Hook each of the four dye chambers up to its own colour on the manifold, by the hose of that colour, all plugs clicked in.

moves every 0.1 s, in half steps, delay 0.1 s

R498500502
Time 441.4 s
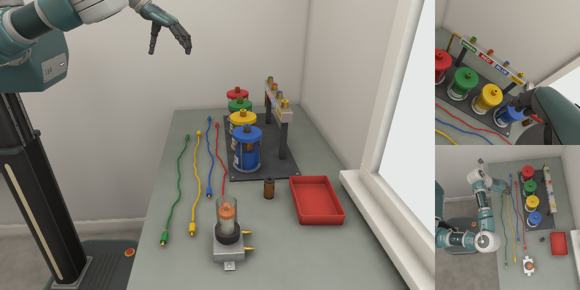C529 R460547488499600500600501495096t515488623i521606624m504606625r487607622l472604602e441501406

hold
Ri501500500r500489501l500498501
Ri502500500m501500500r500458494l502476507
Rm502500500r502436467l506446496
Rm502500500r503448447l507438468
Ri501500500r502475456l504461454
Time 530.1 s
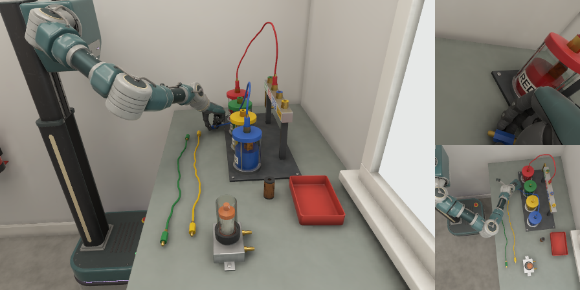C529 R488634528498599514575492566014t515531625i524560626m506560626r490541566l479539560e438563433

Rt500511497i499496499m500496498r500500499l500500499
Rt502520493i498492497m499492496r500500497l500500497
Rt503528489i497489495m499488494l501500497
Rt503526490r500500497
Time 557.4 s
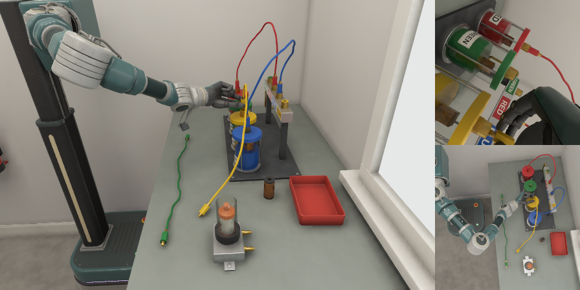C529 R515593484597523492507505600011t516532624i524558625m506558625r490543556l478542551e425533409

R496508500
R496514498t502520493i498490496m500491496
R498518498t502522492i497489496m500490496
R498518498t504524490i497488495m500488494
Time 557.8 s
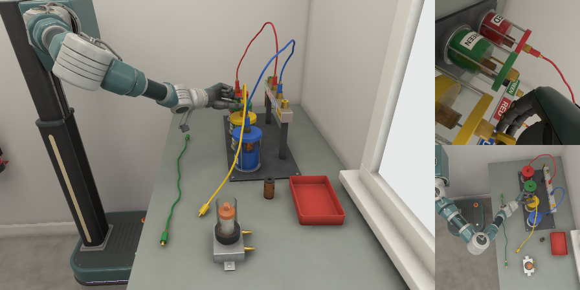C529 R514594484597523492507504600011t513532624i524557625m506559625r490543556l478542551e425534409

hold
R500504498t507524491
R498498498m498487494
R498498498
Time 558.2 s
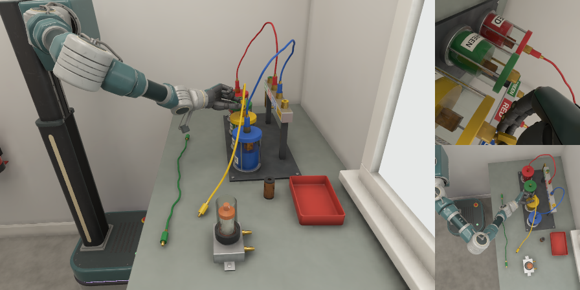C529 R514595485597523492507504600010t512533624i523557625m508559625r490543556l478542551e426535409

hold
hold
hold
Rt505521492i499490496m500490495
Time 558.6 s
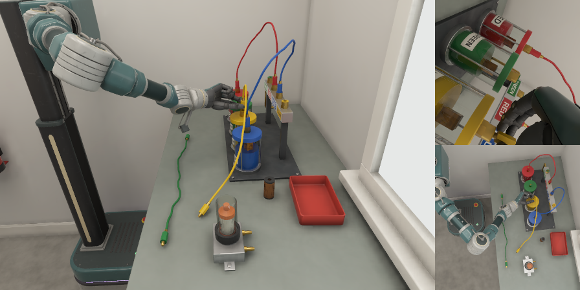C529 R514595484597523492507505600010t514532624i523557625m506559625r490543556l478542551e425534409

Rt502509498i499496499m500496499
Rt500499500i500501500m500501500
hold
Rt500499500i500502500m500502500
Rt500498500i500502500m500502500
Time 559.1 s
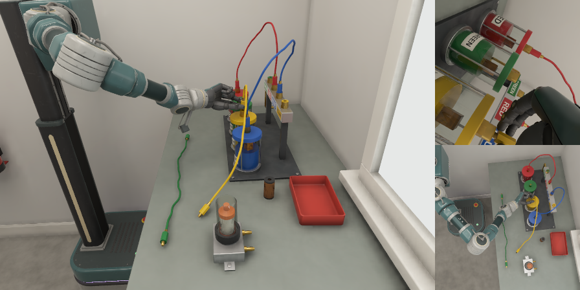C529 R514595484597523492507505600014t513530624i523559625m506560626r490543556l478542551e425534409

Rt500497500i500503500m500503500
hold
hold
hold
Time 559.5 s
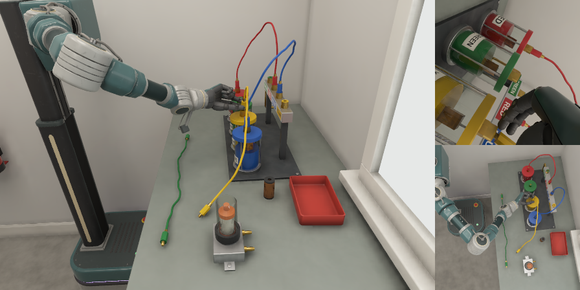C529 R514595484597524492507505600020t513527624i523562625m506563626r490543556l478542551e425534409

R498496502
R502490502502502518500
R506484501506502542500
R506480503509500553500t501501500i500502500m500502500r500499502l500499501
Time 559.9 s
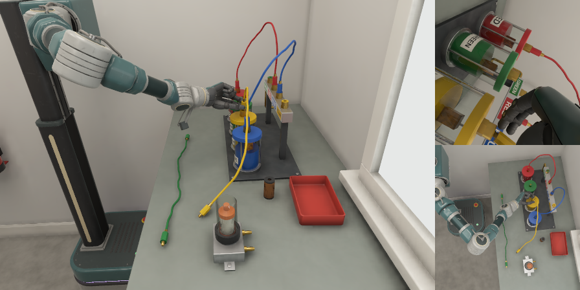C529 R515594484594533491508504600021t513527624i523562625m506563626r490543556l478542551e426532409

R506480501509500555500
R506484503509500555500t500502500i500501500
R506488503507502556500r500500501l500500501
R502492502506502538500
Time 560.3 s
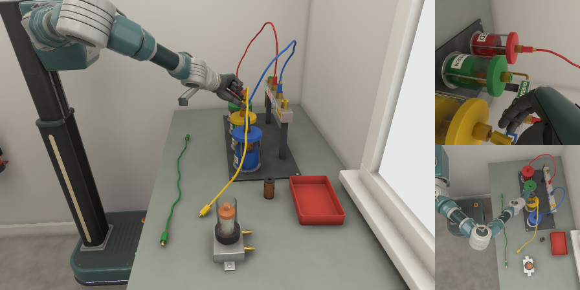C529 R516593484573568495507501600023t514527624i523564625m506565626r490542558l478541552e431513414

R500494502502502516500t500503499
R496500500500500504500
hold
hold
